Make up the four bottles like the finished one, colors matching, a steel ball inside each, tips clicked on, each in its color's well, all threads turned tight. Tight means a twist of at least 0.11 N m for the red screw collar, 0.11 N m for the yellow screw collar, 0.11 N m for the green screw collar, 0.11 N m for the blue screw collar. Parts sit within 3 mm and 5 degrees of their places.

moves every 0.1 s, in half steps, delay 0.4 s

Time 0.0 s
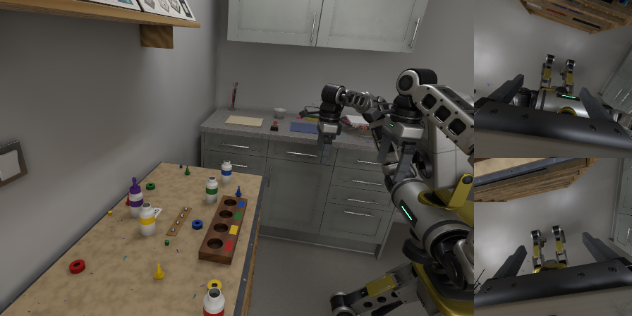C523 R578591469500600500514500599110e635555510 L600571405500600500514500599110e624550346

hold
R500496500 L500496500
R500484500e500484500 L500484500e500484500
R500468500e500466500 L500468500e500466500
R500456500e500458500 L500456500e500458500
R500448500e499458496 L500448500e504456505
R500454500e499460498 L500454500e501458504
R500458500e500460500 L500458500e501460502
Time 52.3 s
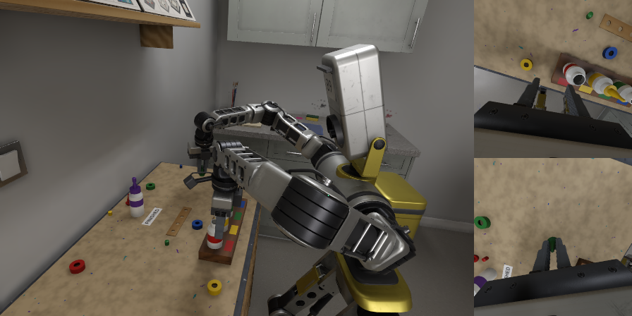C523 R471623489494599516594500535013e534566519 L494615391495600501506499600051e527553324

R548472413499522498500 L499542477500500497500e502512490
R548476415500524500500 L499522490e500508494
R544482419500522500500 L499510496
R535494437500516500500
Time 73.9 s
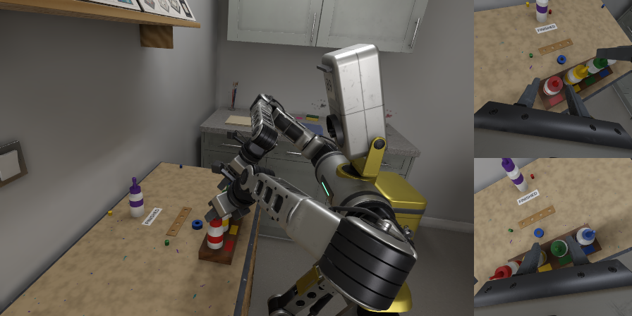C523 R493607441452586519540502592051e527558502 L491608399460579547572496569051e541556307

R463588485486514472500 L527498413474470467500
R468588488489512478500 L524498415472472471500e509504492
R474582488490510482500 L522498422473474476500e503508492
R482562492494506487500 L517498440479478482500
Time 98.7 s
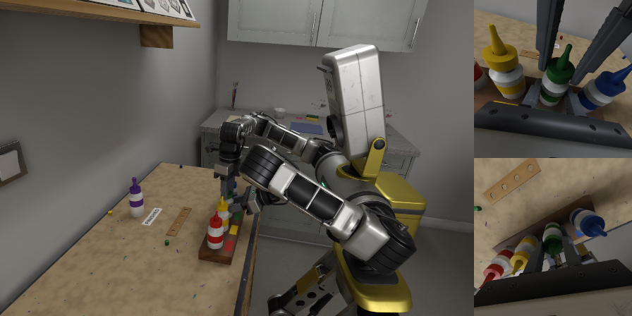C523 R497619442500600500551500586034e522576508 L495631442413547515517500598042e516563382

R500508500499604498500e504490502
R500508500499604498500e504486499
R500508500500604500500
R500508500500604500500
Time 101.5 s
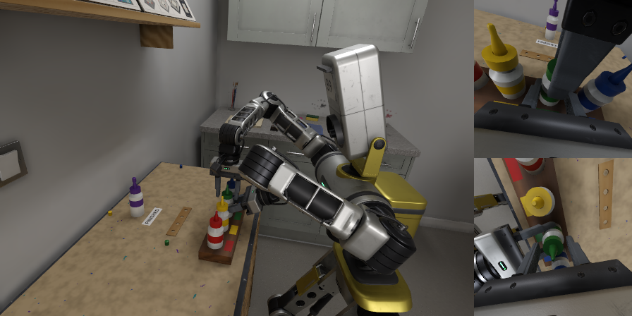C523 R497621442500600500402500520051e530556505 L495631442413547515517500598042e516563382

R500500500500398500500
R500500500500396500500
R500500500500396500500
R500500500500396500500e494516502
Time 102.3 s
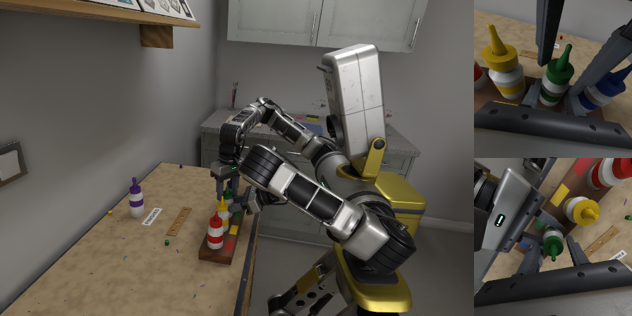C523 R497621442500600500432500427051e527562507 L495631442413547515517500598042e516563382

R500500500500396500500e496512501
R500500500500394500500
R500500500500394500500
R500500500500396500500
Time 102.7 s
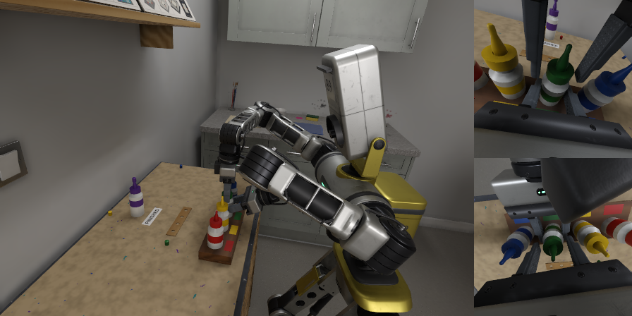C523 R497621442500600500505500400051e526566508 L495631442413547515517500598042e516563382

R500500500500396500500
R500500500500396500500e497512503
R500500500500396500500
R499500498500394500500
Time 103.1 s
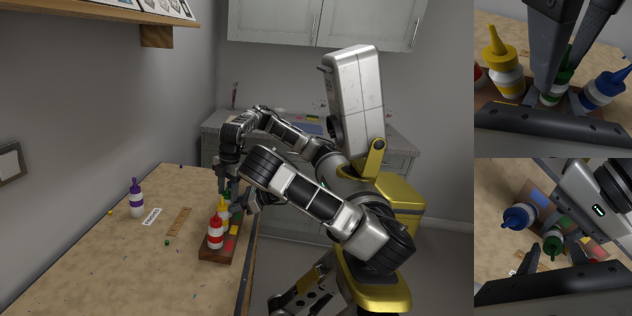C523 R497620442500600500576500435051e525569508 L495631442413547515517500598042e516563382

R499500498500394500500
R500500500500396500500e497510500
R500500500500396500500
R500498500500394500500
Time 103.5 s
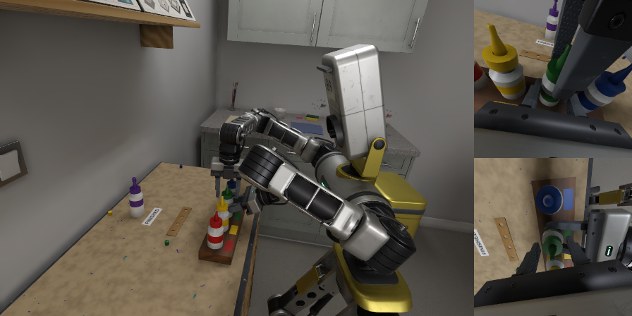C523 R497620442500600500600500508051e524573509 L495631442413547515517500598042e516563382

R500500500500394500500
R500500500500396500500
R501500502500396500500e498508501
R500500500500394500500
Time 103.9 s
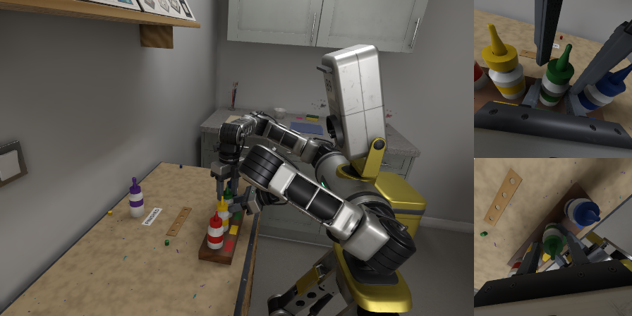C523 R497620442500600500564500577051e523576508 L495631442413547515517500598042e516563382

R500500500500394500500
R500500500500396500500
R500500500501396502500
R500500500501402502500e497504497
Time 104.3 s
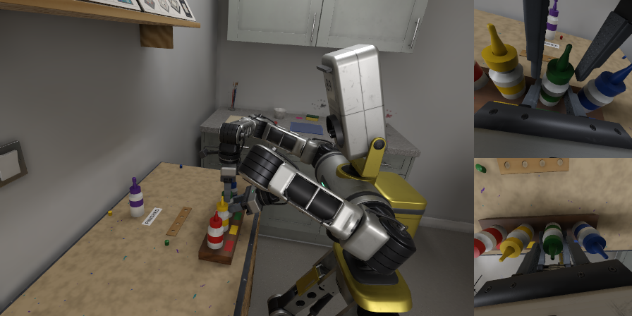C523 R497620442500600499489501599051e522579508 L495631442413547515517500598042e516563382

R500500500500440500500
R500500500500480500500
R500500500
R500500500500500500500
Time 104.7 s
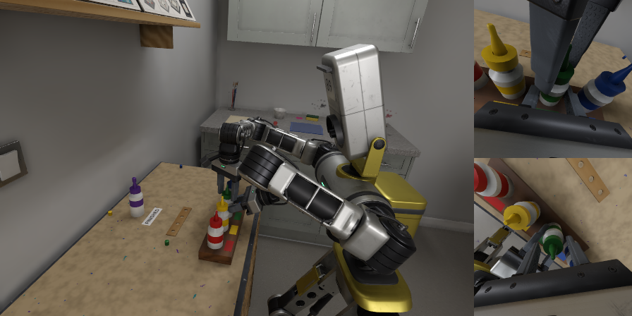C523 R497620442500600500421500562051e521582508 L495631442413547515517500598042e516563382

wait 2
R500498500
R497498500500500500479
hold
R500500500
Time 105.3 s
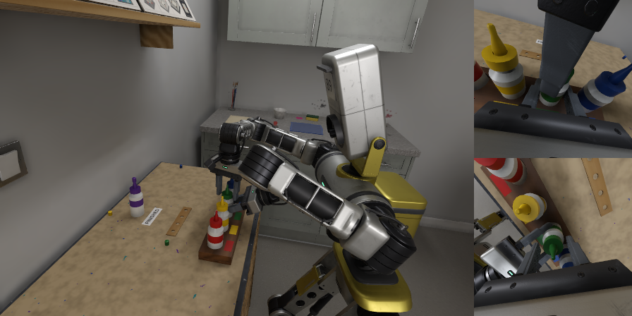C523 R497620442500600500412500547051e521582508 L495631442413547515517500598042e516563382

hold
R500500500500502500500
R500504500500516500494
R500506500500534500500
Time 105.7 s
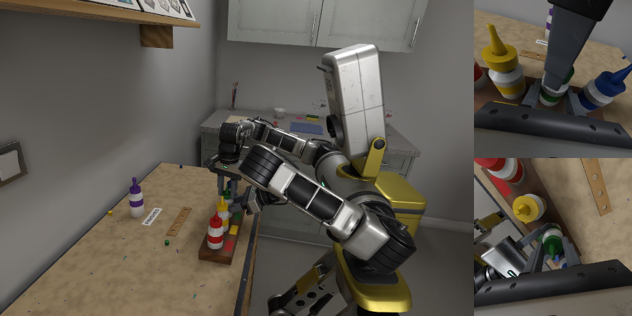C523 R497620442500600500412500547035e521582508 L495631442413547515517500598042e516563382

R500506500500564500500
R500506500500590500500
R500506500499602498500e504488502
R500506500499606498500
R500506500499606498500
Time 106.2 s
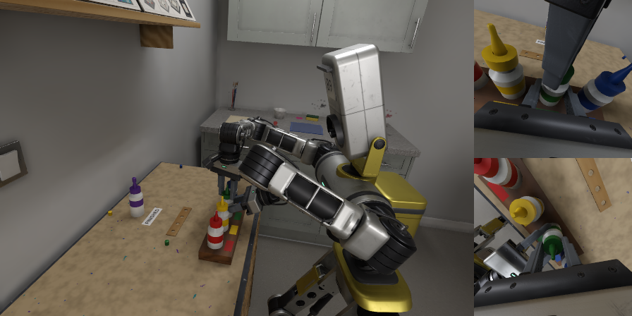C523 R497620442500600500418500558035e521581508 L495631442413547515518500598042e516563382

R500506500500604500500
R500506500500604500500
R500506500500606500500e505486503
R500506500499606498500
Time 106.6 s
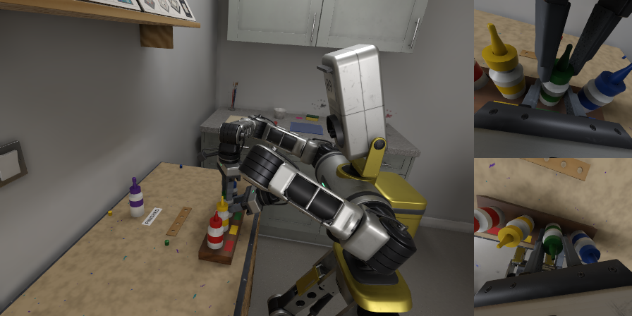C523 R497620442500600500477500597035e522579508 L495631442413547515517500598042e516563382

R499506498500606500500
R499506498500604500500
R499506498498604501500
R499506498498606501500e507482502
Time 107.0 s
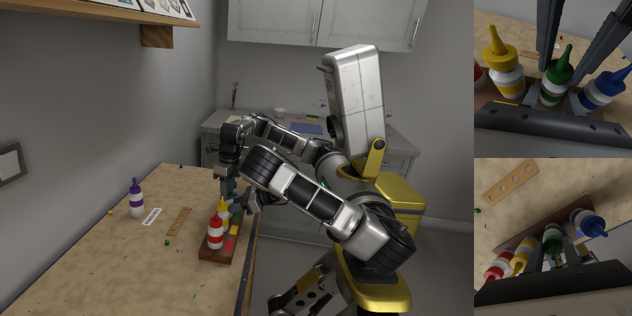C523 R497620442500600500545500590035e522576508 L495631442413547515517500598042e516563382

R499506498498606501500
R499506498500604500500
R499506498500604500500
R499504498500606500500
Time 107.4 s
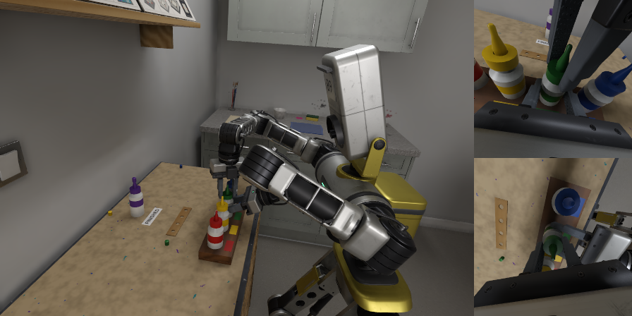C523 R497620442500600500598500522035e523574508 L495631442413547515517500598042e516563382

R499504498500606500500
R497504500500606500500e506482498
R497504500501606502500
R497504500501604502500
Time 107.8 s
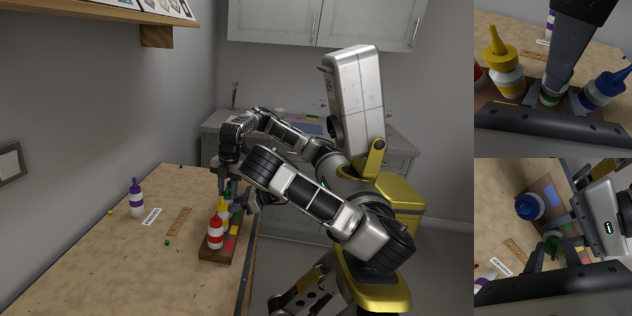C523 R497620442500600500584500446035e524571508 L495631442413547515517500598042e516563381

R500504500501604502500
R500504500498606501500
R500504500500604500500e507478496
R497502500500604500500
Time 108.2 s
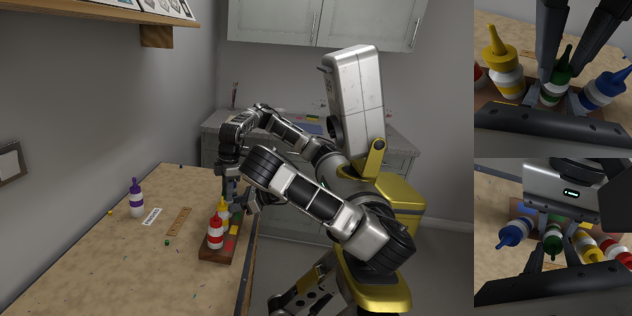C523 R497620442501600500529500404035e525567508 L495631442413547515517500598042e516563381

R499502498500606500500
R500502497500606500504
R499502498500600500500
R500500500500576500500
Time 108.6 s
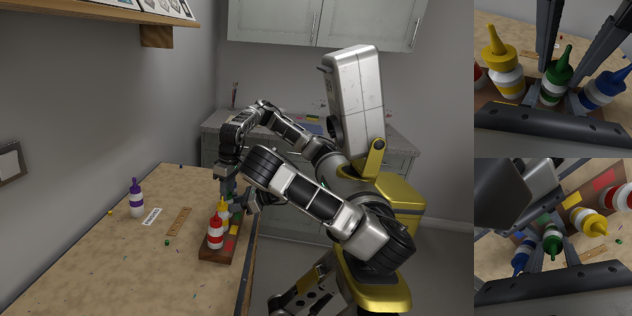C523 R497621442500600500445500417035e527563507 L495631442413547516518500598042e516563382

R500500500500546500500 L501500502
R499500498500522500500
R498500501500508500500
hold
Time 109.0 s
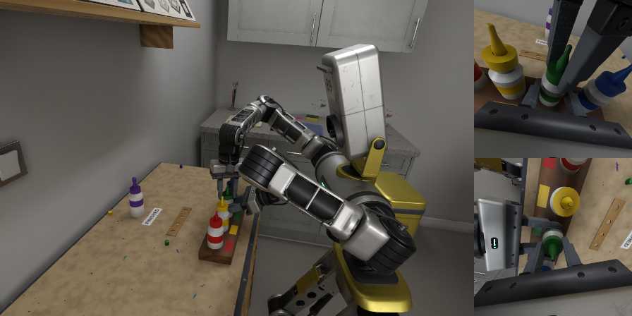C523 R497621442500600501402500479035e528559506 L495631442413547516518500598043e516563381

hold
R498500501500502500516 L500500500500498500517
hold
R500502500 L500500500
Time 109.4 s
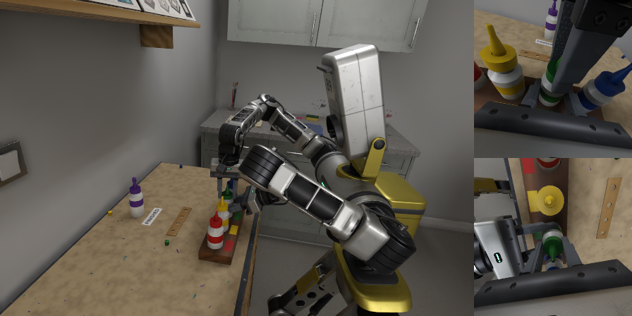C523 R497621442500600500400500500036e528558506 L495631442413547516518500598043e516563381

hold
R502498499
R500492500
R500478500 L506496498
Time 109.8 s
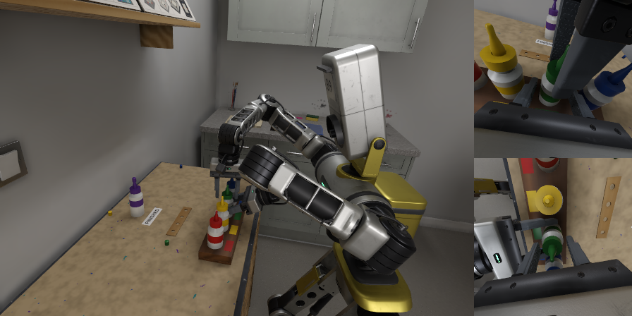C523 R497621442500600500400500501051e529558506 L495631442413547516518500598060e516563382

R500462500 L517490495
R497446505498496501500 L530484495
R490432516500492503500e521476506 L539480493
R479440537501484504500e523484514 L539480493
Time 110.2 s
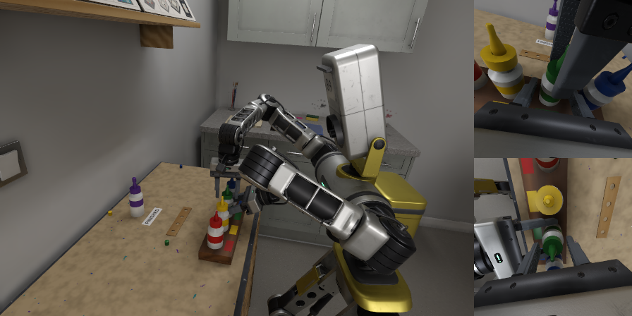C523 R497621442500600500400500501051e529558506 L495631442413547515517500598060e516563382

R465464560502472509500 L532484494
R455490579502462511500 L516476497
R450510589502460511500 L503460497500500497500
R450520589503460513500 L489440494502498493500
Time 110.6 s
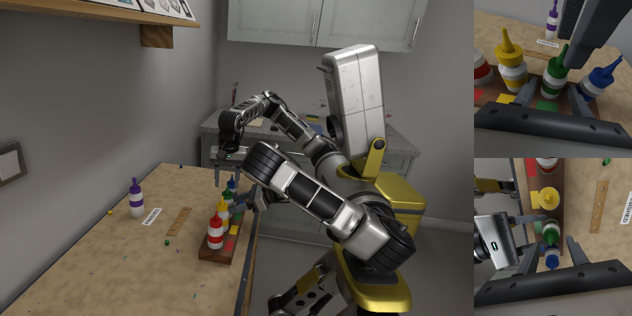C523 R496609443499600500400499498051e532554506 L501628441413547515517500598060e517561382

R450528586505460512500 L478422487504496486500
R449530584506460513500 L463418479506494476500
R449532584506460513500 L445430471508490467500
R452532585508460512476e519528528 L430458463510486460500
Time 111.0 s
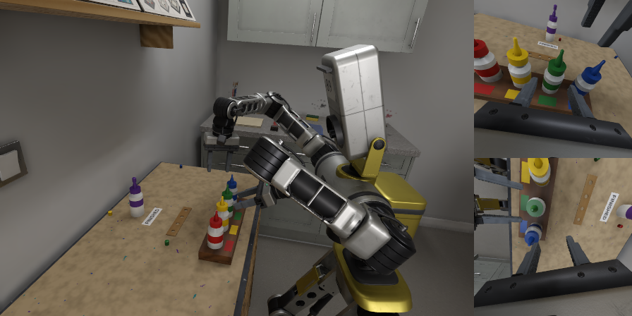C523 R487605459492600500404492473051e536558515 L505622440414548515518500598060e518558381

R452532585509460513500e518524524 L422494457510484454500
R450530586509460513500 L421526455509482452500
R450530586511460512500 L425550457506480455500
R450532586511460512500 L429564458504480456467
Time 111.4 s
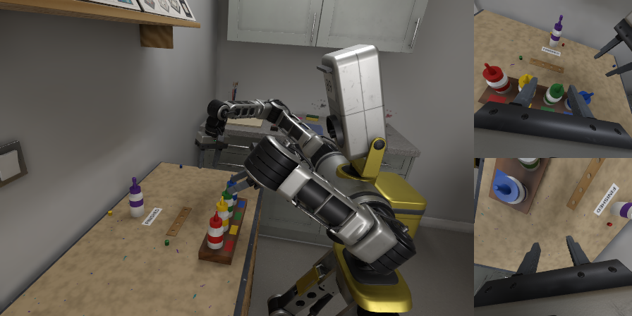C523 R475611478483598499418485445051e540567524 L497605435422562514512493599060e518552362

R452532585512462514500 L430568460503480458500
R452530585512462514500 L432566461501478459500
R452530585515462514500 L435566462498478459500
R452532585515462514500 L436566460497478460500
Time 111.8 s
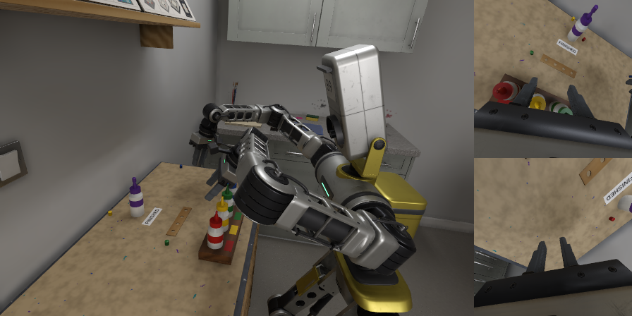C523 R464618497474597499440483422027e543573529 L481609426447584510494485599060e513562348

R452532585516462512500 L439566463495480464500
R452532582516464512500 L450560470496484471500
R452534576516466512500 L467546481497488481500
R463534561514472509500 L482530489498492491500
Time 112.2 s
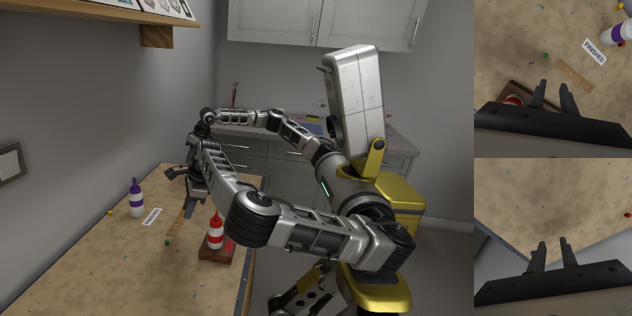C523 R453625516465594499467486407027e543579530 L466624417476597505473489596027e509574349

R476530540509482508500 L490514495
R486522520505490506500 L496504498
R492512509
R496504501500498500500 L500500500
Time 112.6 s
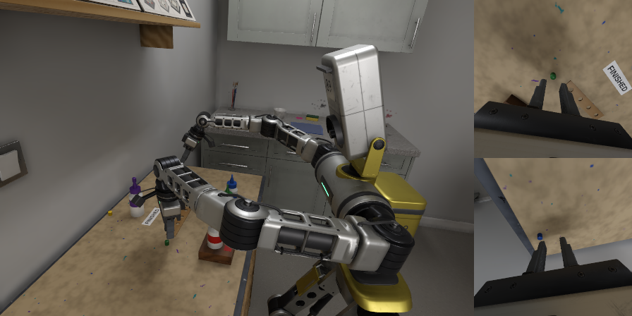C523 R443633534457590499494496400027e538584527 L455637410499600501460499592027e506583358

R499500498
hold
hold
hold
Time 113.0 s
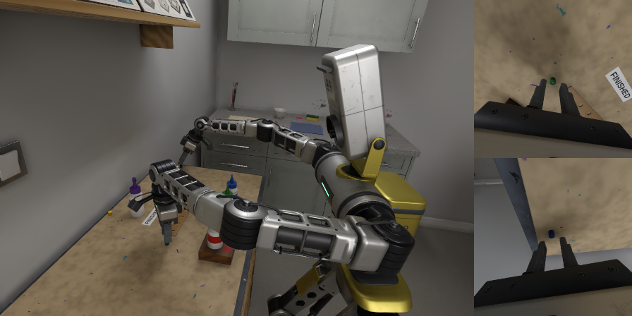C523 R439638541454589498503500400027e535588525 L454639410500600500459500591027e506584359

hold
L499512498
L499524498
L500528500
L500522500
L500514500
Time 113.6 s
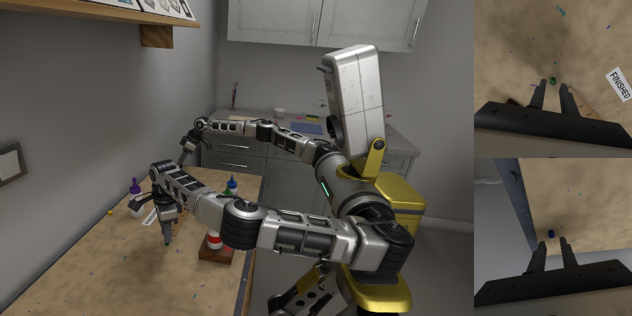C523 R439638540454589498504500400027e534588525 L454639410500600500459500591027e506584359

L500506500
hold
L500500500500500500473
hold
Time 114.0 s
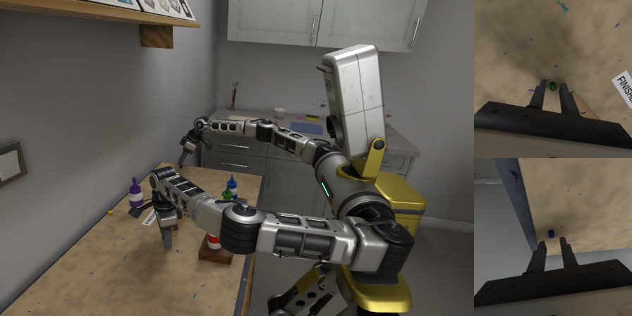C523 R439638540454589498504500400027e534588525 L454644409500600500459500591027e506587359

hold
hold
hold
hold
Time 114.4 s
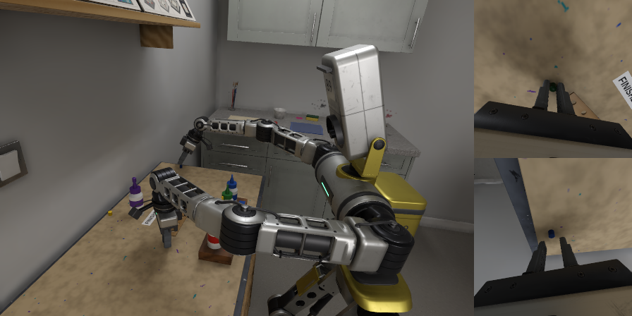C523 R439638540454589498504500400027e534588525 L454645409500600500459500591012e506587359

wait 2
L501496502
L507478505500496500500
L516456512500492500500
L534438524500484500500
L551430537499476498500
L564430545499470498500
L568434550502466499500
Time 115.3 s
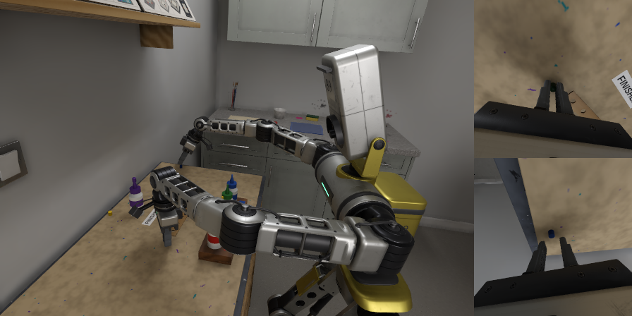C523 R439638540454589498504500400027e534588525 L455643410500600500458500591012e506586359

L570436550502464499500
L570436550499464498500
L569436551500466500500
L569438551502466499500
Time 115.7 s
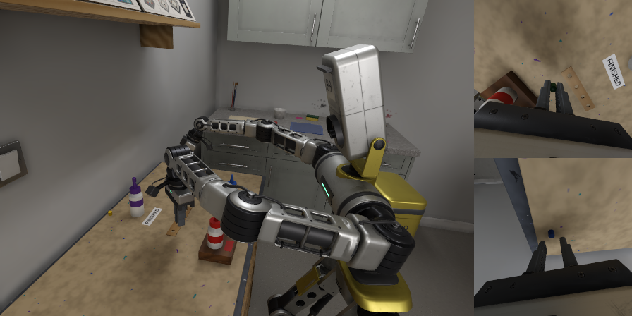C523 R439638540454589498504500400027e534588525 L465628417500600500443500582012e507578359

L572444552502464499500
L569454549500466500500
L556478539500472500500
L538498528500480500500
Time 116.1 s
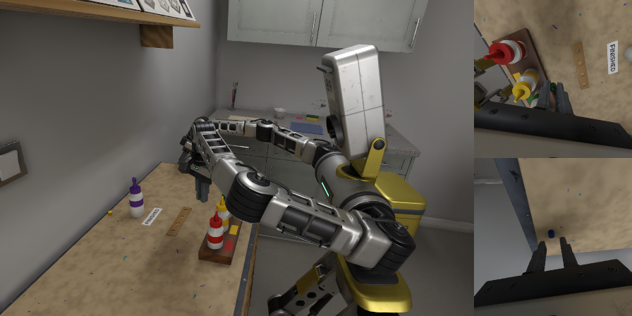C523 R439638540454589498504500400027e534588525 L480614429499600500423500564012e510569364

L519504515500490497500
L508502506502496499500
L503502503500498500500
hold
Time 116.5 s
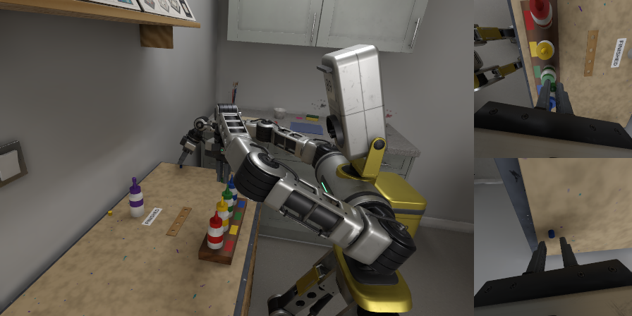C523 R439638540454589498504500400027e534588525 L494605439499600500410499544012e513562371

hold
hold
hold
L500506500
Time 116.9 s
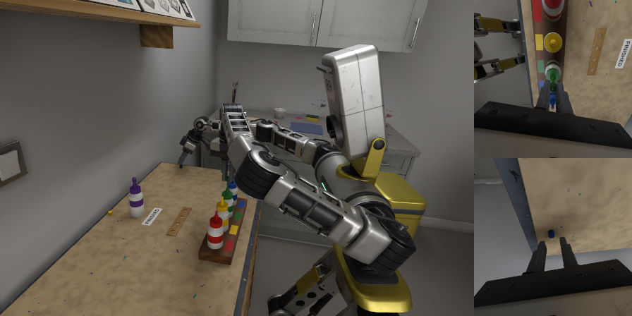C523 R439638540454589498504500400027e534588525 L497605442500600500408500539012e514562372

L500514500
L500520500
L500522500
L499522498
L500522500
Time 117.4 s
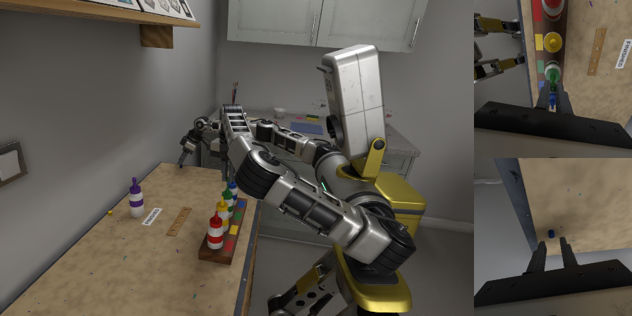C523 R439638540454589498504500400027e534588525 L497606442500600500408500539012e514562372

L500522500
L499528498
L499534498
L499538498
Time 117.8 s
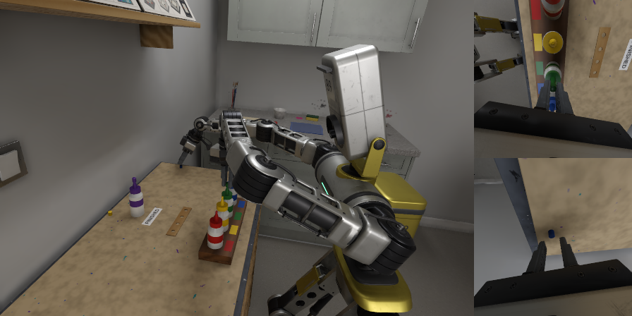C523 R439638540454589498504500400027e534588525 L497611442500600500408500539012e513564372

L499536498
L499526498
L499510498
L499496498
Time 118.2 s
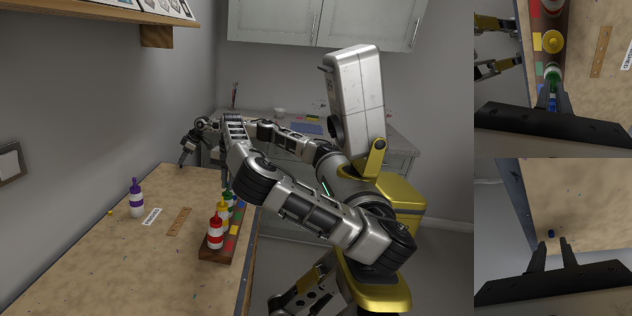C523 R439638540454589498504500400027e534588525 L497613442499600501408499539012e512565371

L500486500
L500478500
L500482500
hold
